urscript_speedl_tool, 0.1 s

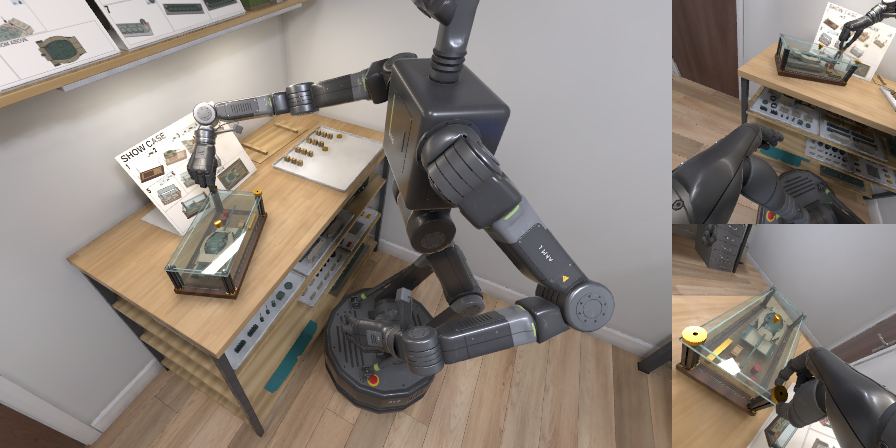R -396 676 859, -2 100 -4, -9 -4 -100, 8, tips 7 29 124, 23 60 126, 7 45 69, -10 41 62, -22 41 55. L 90 750 438, 14 66 74, 98 -21 1, 96, tips 15 12 123, 21 -106 124, 4 -106 125, -13 -107 122, -28 -104 102. Base. Camera 804, 0 70 71, 100 -1 0

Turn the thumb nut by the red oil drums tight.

speedl(in_tool([0.000, 0.000, 0.000, 0.00, 0.00, 0.00]), a=5) # right
rq_move(255) # right
set_thumb([0.007, 0.010, 0.000]) # right
set_index([-0.015, 0.003, 0.001]) # right
set_middle([0.000, 0.000, 0.000]) # right
set_ring([0.000, 0.000, 0.000]) # right
set_little([0.000, 0.000, 0.000]) # right
speedl(in_tool([0.000, 0.000, 0.000, 0.00, 0.00, 0.00]), a=5) # left
rq_move(0) # left
set_thumb([0.000, 0.000, 0.000]) # left
set_index([0.000, 0.000, 0.000]) # left
set_middle([0.000, 0.000, 0.000]) # left
set_ring([0.000, 0.000, 0.000]) # left
set_little([0.000, 0.000, 0.000]) # left
set_base([0.000, 0.000, 0.00])
